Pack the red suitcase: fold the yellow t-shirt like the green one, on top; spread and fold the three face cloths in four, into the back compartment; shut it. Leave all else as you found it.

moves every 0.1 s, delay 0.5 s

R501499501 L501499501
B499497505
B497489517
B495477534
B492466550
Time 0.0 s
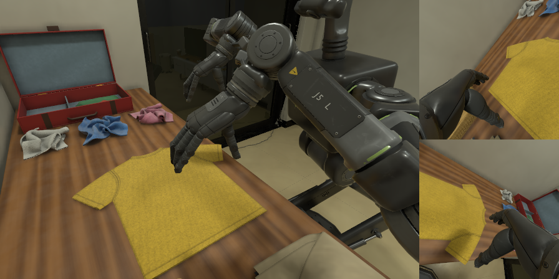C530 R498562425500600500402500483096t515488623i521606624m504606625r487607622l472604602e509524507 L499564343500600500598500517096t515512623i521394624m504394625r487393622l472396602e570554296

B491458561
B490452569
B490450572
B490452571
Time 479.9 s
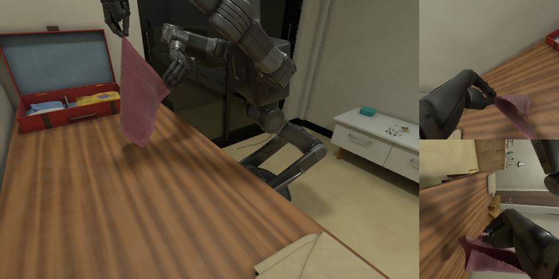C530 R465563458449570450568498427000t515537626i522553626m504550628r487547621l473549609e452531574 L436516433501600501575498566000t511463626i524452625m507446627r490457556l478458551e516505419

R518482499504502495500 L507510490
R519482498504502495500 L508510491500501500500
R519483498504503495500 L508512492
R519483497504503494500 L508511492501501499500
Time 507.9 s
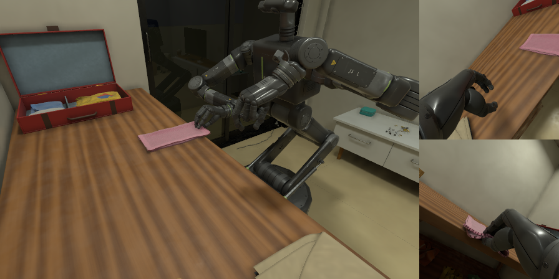C530 R489612471431558457450419469001t515534626i522551626m504549627r488547621l473549609e486597561 L527569389490599498597510520030t515476625i524431625m506431625r490460566l479461559e628551393

R493474498508500486500e491482493
R493477497509500486500t502521493
R493481496509500486500
R493482496509500486500
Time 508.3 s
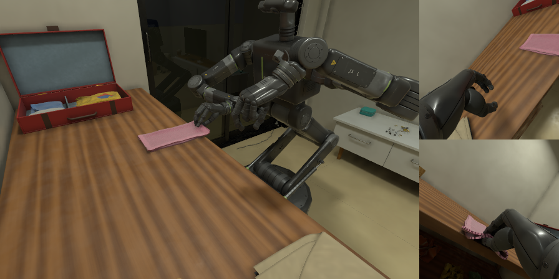C530 R489609470434563459446423467001t515534626i521551626m504549626r488547621l473549609e485596561 L527569389490599498597510520030t515476625i524431625m506431625r490460566l479461559e628551393

R491484496509500485500
R491487496509500485500
R491489495508500486500e496486490
R491490495508500486500
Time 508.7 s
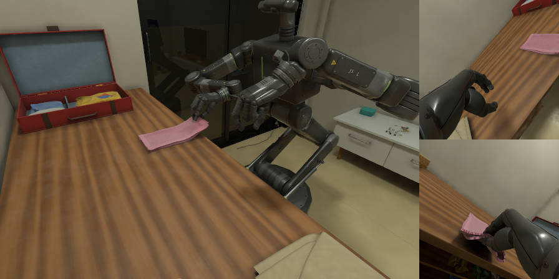C530 R487600469448579468433438458001t515534626i521551626m504549626r488547621l473549609e482589559 L527569389490599498597510520030t515476625i524431625m506431625r490460566l479461559e628551393

R491491495509500486500
R491493495509500485500
R490494495509500486500
R490495495508500486500
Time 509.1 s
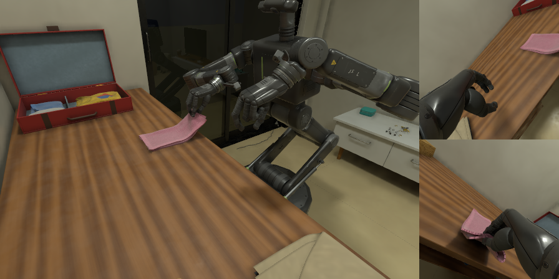C530 R484596468462590477424456453001t515534626i521551626m504548626r488547621l473549609e480585555 L527569389490599498597510520030t515476625i524431625m506431625r490460566l479461559e628551393

R492496497507500489500
R495497498505500492500
R498498500502500496500
hold
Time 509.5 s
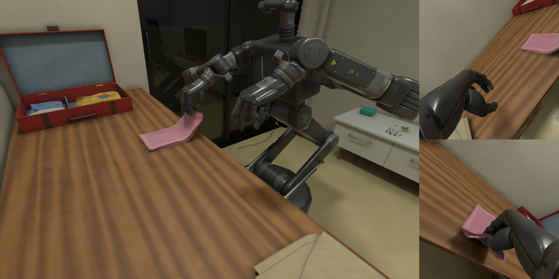C530 R481593465484598490417481448001t515534626i521550626m504548626r488547621l473549609e479580551 L527569389490599498597510520030t515476625i524431625m506431625r490460566l479461559e628551393

R500499501
R500499501500500500500
hold
hold
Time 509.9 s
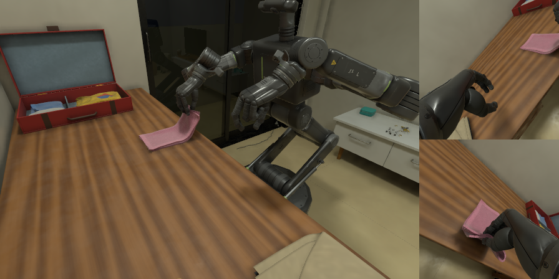C530 R479592464498600499415498447001t515534626i521550626m504548626r488547621l473549609e479577547 L527569389490599498597510520030t515476625i524431625m506431625r490460566l479461559e628551393

B505500500
B516500500
B531500499
B544500499
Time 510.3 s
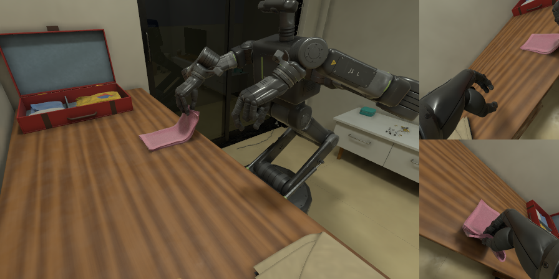C530 R478592464498600499415498447001t515534626i521550626m504548626r488547621l473549609e479577547 L527569389490599498597510520030t515476625i524431625m506431625r490460566l479461559e628551393

B551500499
B552500499
B547500499
B537500499
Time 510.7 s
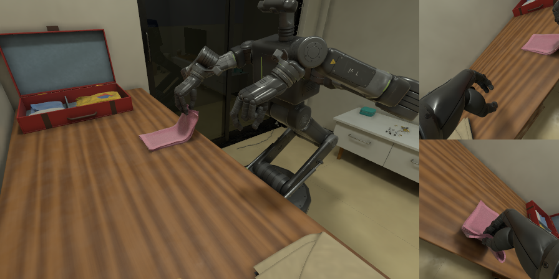C530 R476591462498600498415497447001t515534626i521550626m504548626r488547621l473549609e477577546 L525568388489599498597511520030t515476625i524431625m506431625r490460566l479461559e626551392

B523500499
hold
hold
hold
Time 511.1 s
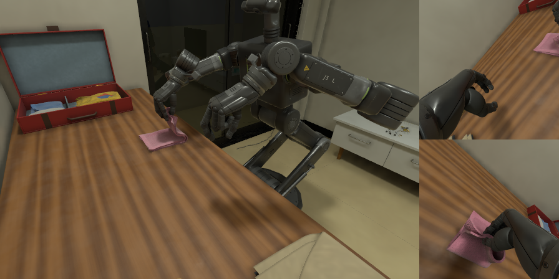C530 R457593451499600499415498447001t515534626i521550626m504548626r488547621l473549609e461577536 L504570376490600498598510520030t515476625i524431625m506431625r490460566l479461559e609551381

hold
hold
hold
hold
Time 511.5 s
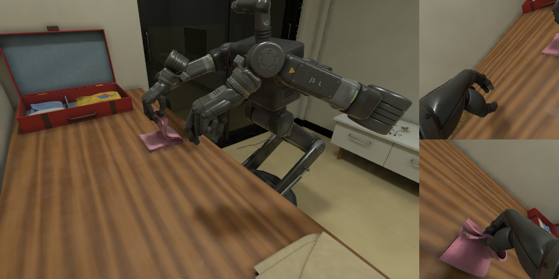C530 R450592447498600499415498448001t515534626i521550626m504548626r488547621l473549609e451577530 L497569372490599498598510519030t515476625i524431625m506431625r490460566l479461559e600551375

hold
hold
hold
hold
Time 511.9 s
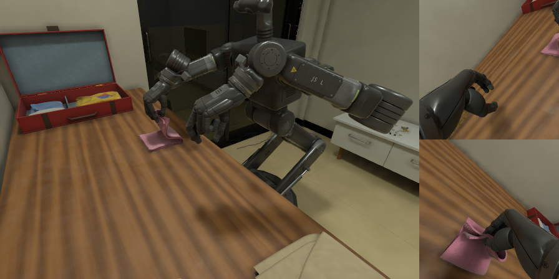C530 R450592447498600499415498448001t515534626i521550626m504548626r488547621l473549609e452577530 L498569372490599498598510519030t515476625i524431625m506431625r490460566l479461559e600551375

hold
hold
R498500500502500497500
R496502499504500493500
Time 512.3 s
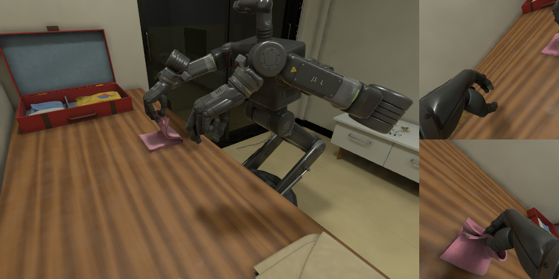C530 R451592447498600499415498448001t515534626i521550626m504548626r488547621l473549609e452577530 L498569372490599498598510519030t515476625i524431625m506431625r490460566l479461559e600551375

R493504498506500489500
R492507497508500487500
R491508496509500486500e500489489
R492509496509500485500e499484489
R491510496509500485500e500485488
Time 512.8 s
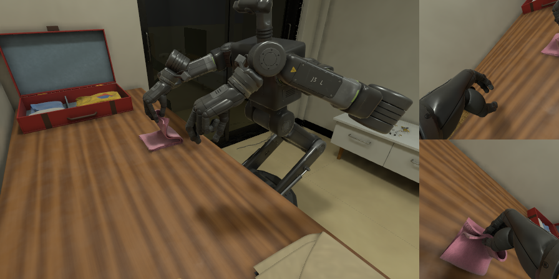C530 R450592447499600500415499448001t515534626i521550626m504548626r488547621l473549609e452577530 L498569372490599498598510519030t515476625i524431625m506431625r490460566l479461559e600551375

R491511496509500485500e502487486
R491513496509500486500e503486484
R491513496509500486500e504484483
R492515496509500485500e506484479
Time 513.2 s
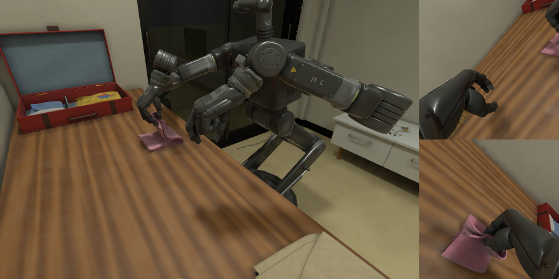C530 R448595446516598510416519448001t515533626i521550626m504548626r488547621l473549609e452575526 L498569372490599498598510519030t515476625i524431625m506431625r490460566l479461559e600551375

R492514496508500486500
R494513497507500489500
R496509499505500492500
hold
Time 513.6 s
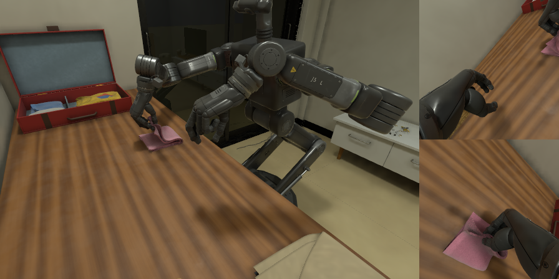C530 R445599444536591522423542452000t515533626i521550626m504548626r488547621l473549609e453569521 L498569372490599498598510519030t515476625i524431625m506431625r490460566l479461559e600551375

hold
hold
hold
R500500501
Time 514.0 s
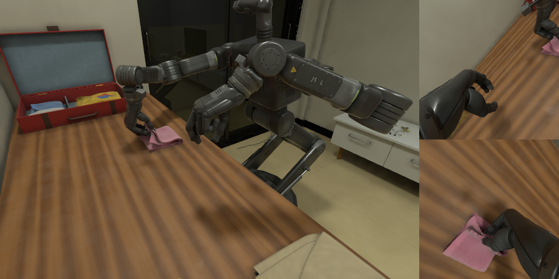C530 R442605443552579532433561458000t515533626i521550626m504548626r488547621l473549609e456564513 L498569372490599498598510519030t515476625i524431625m506431625r490460566l479461559e600551375

hold
hold
R499498500
R497498499499500501500t501517495i499495498m500499499r499504501l499503501
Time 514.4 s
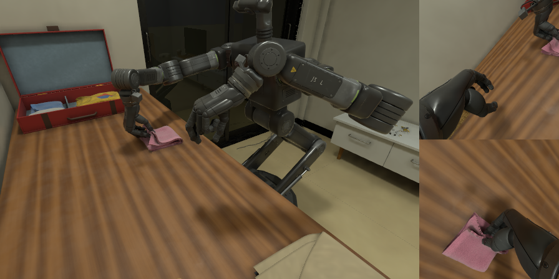C530 R442606443555576534435564460000t515533626i521550625m504548626r488547621l473549609e457564511 L498569372490599498598510519030t515476625i524431625m506431625r490460566l479461559e600551375

R496498499t501503497i500507500m500511500r499511501l498511502
R496498499499500502500t500491498i500519500m500519500r499522501l499522501
R495496498499500502500t501487499i500517499m501522500r499523501
R494495497499500502500t500485500i500519499r501515499l501511499
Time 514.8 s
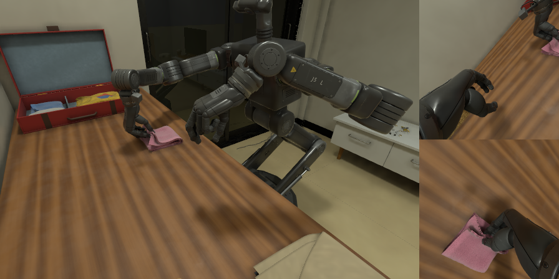C530 R442606442555577534435564460000t515533626i521550626m504548626r488547621l473549609e457564510 L498569372490599498598510519030t515476625i524431625m506431625r490460566l479461559e600551375

R494494497498500502500t500493501i500509500m500508500r501507499l501507499
R493494496498500503500t500498500l501505499
R491494496498500503500
R490493495498500503500i500499500
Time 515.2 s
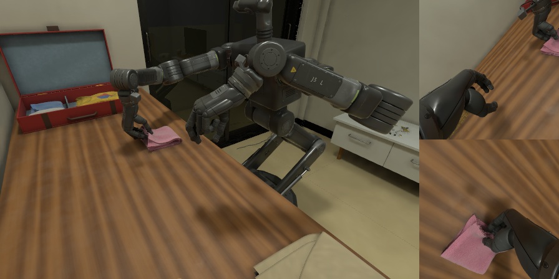C530 R440606442554578533434563459007t515534624i521556626m503557625r487557622l471559611e457564510 L498569372490599498598510519030t515476625i524431625m506431625r490460566l479461559e600551375

R489492494498500504500
R489489493497500504500
R490486495498500504500
R492484497498500503500
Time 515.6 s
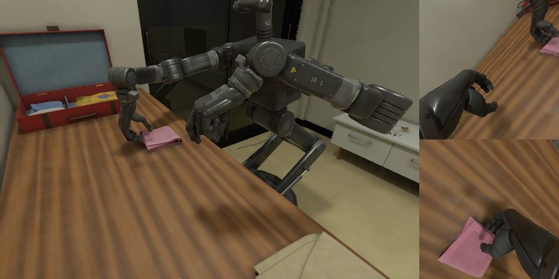C530 R438605440552579532433561458037t515520625i521573625m504572626r487572621l472572610e458562508 L498569372490599498598510519030t515476625i524431625m506431625r490460566l479461559e600551375

R495488498
R499495500
hold
hold
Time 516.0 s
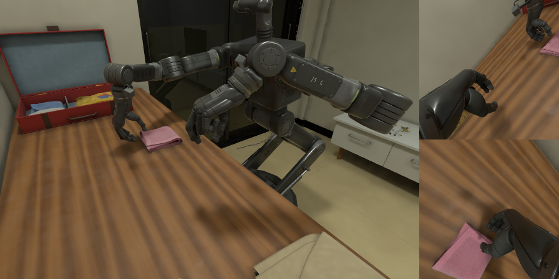C530 R433602437547583530430556456036t515521624i521572625m504572626r487573622l473575609e460558505 L498569372490599498598510519030t515476625i524431625m506431625r490460566l479461559e600551375

hold
hold
R501490502498500503500t500497500i500503500m500503500r500502500l500503500
R503481503496500506500t500492500i500508500m500508500r500508500l500506500
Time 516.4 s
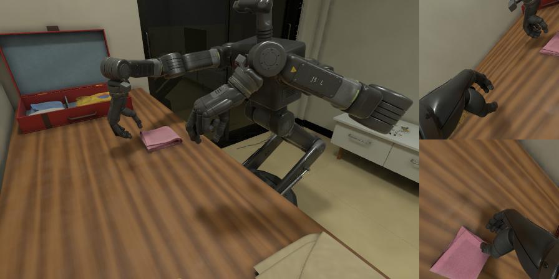C530 R431598435545585528428553455036t515521624i521572625m504572626r487573622l473575609e461555503 L498569372490599498598510519030t515476625i524431625m506431625r490460566l479461559e600551375

R506471506493500510500t500491500i500509500m500509500r500508500
R510470508492500512500l500505500e483498530
R515477511491500514500t500497500r500503500l500504500
R520488513491500514500
R526496517491500513500
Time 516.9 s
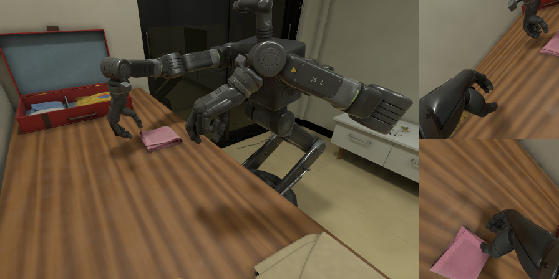C530 R431597435544585528428552455037t515521624i521573625m504573626r487573622l473575609e460555504 L498569372490599498598510519030t515476625i524431625m506431625r490460566l479461559e600551375

R532498520492500513500
R536499523492500513500
R537500523492500513500
R536503523492499512500e495508521
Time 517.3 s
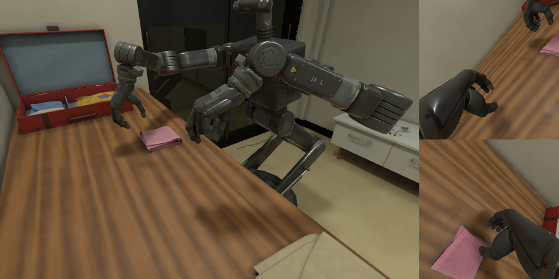C530 R433587437530594519420535451054t515512624i521581625m504581626r487581622l473582609e453555516 L498569372490599498598510519030t515476625i524431625m506431625r490460566l479461559e600551375

R535508522493499512500
R533514522493500511500
R530518520494500510500
R525517516495500508500
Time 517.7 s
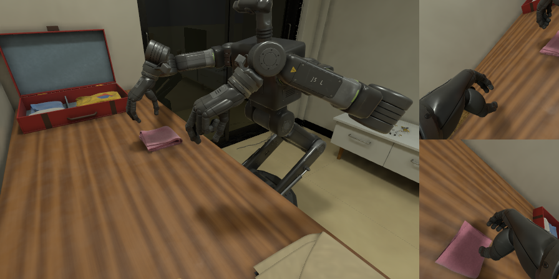C530 R444587444511599507416513448054t515512624i521581625m504582626r487582622l473584609e449560528 L498569372490599498598510519030t515476625i524431625m506431625r490460566l479461559e600551375

R517512511497500506500
R509506506
hold
hold
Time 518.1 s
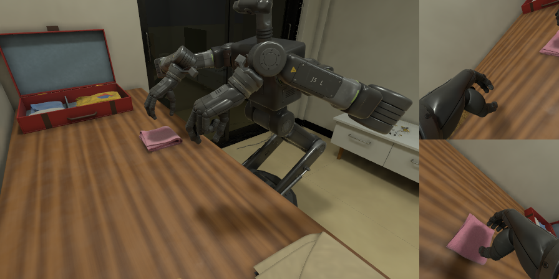C530 R457590452494600496415493448054t515512624i521581625m504582626r487582622l473584609e447565536 L498569372490599498598510519030t515476625i524431625m506431625r490460566l479461559e600551375

hold
hold
R501505503
R502511505
